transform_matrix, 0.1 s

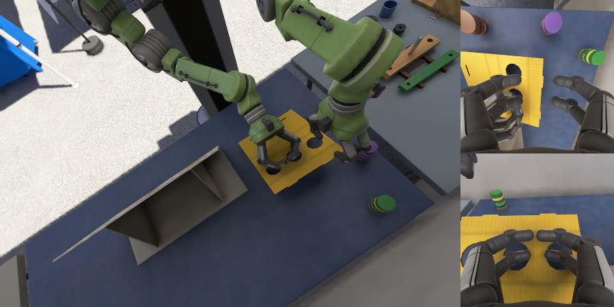R 608 -37 82, 88 0 -47, 0 -100 0, 3, tips 18 -12 126, 18 7 125, -18 18 130, -18 -18 130. L 643 72 148, 11 0 -99, 99 0 11, 44, tips 18 30 131, 18 -30 130, -18 -30 130, -18 30 131. Base. Camera 755 -153 655, -43 0 -90, 49 84 -23
right matrix: 0.467 -0.005 0.884 0.608 -0.004 -1.000 -0.003 -0.037 0.884 -0.002 -0.467 0.082; gripper: 0.003; thumb: 0.018 -0.012 0.126; index: 0.018 0.007 0.125; middle: -0.018 0.018 0.130; ring: -0.018 -0.018 0.130
left matrix: 0.003 0.994 0.108 0.643 1.000 -0.003 -0.001 0.072 0.000 0.108 -0.994 0.148; gripper: 0.044; thumb: 0.018 0.030 0.131; index: 0.018 -0.030 0.130; middle: -0.018 -0.030 0.130; ring: -0.018 0.030 0.131
base: 0.000 0.000 0.000

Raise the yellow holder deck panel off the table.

right matrix: 0.369 -0.009 0.929 0.596 -0.001 -1.000 -0.009 -0.036 0.929 0.002 -0.369 0.099; gripper: 0.001; thumb: 0.018 -0.011 0.126; index: 0.018 0.007 0.124; middle: -0.018 0.005 0.123; ring: -0.018 -0.005 0.123
left matrix: 0.003 0.994 0.109 0.643 1.000 -0.003 -0.001 0.072 0.000 0.109 -0.994 0.148; thumb: 0.018 0.029 0.131; index: 0.018 -0.030 0.131; ring: -0.018 0.030 0.130
